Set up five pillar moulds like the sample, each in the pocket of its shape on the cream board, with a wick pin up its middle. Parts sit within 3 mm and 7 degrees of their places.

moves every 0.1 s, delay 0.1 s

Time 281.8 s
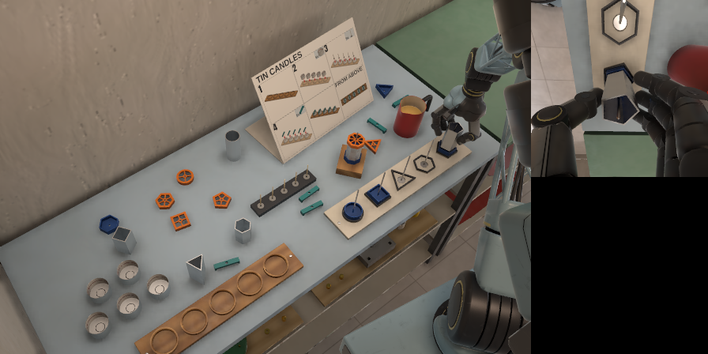C553 R640804516499600502442498582042t500467676i530528678m500533678r470528678e624650439

R500508500
R500505500
hold
hold
hold
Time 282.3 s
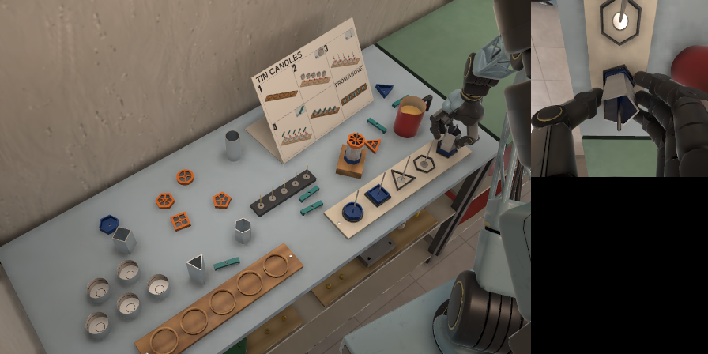C553 R640807516499600502442498582042t500467676i530528678m500533678r470528678e625652440

Rt500502500m500496499
Rt500500501m500499500
Rt500499500i500501500m500501500r500501500
hold
Rt500499499i500502500m500501500r500502500
Rt500498500i500502500m500501500r500502500
Rt500495500i500506500m500505500r500506500
Rt500494500i500508500r500508500
Rt500496500m500503499
Rm500500499
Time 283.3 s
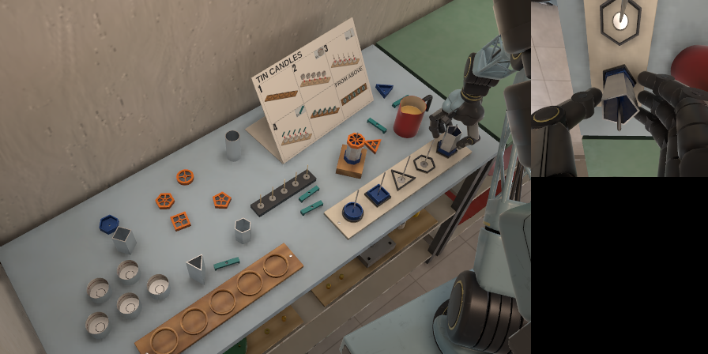C553 R640807516499600502442498582053t500462676i530535678m500538679r470535678e625652440

Rt500499500
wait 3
R499491499t500497500i500503500m500503500r500503500
R497481497
R490469490t500497500r500503500
R482464482
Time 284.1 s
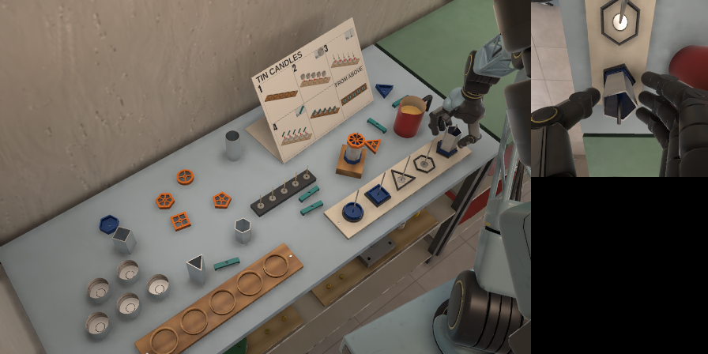C553 R640803516499600502442498582057t500459676i530539678m500539678r470539678e624649439

R472465474
R464471468
R458479465
R456484465
R455489466
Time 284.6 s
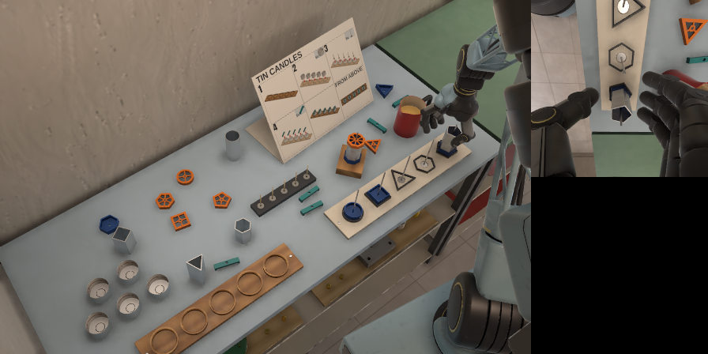C553 R625788503499600503442497582059t500458676i530540678m500540678r470540678e615633426

R453491467
R451494469
R449496470499500500500
R448498473
R447499476
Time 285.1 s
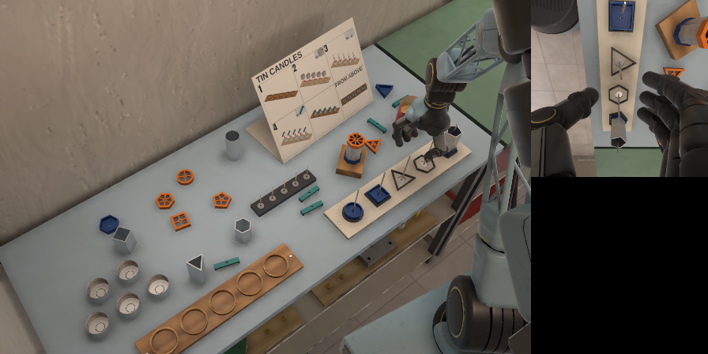C553 R601784487499600502442498582059t500458676i530540678m500540678r470540678e601623417

R447500478
R445499481
R444499485499500500500
R443500488
R442500492
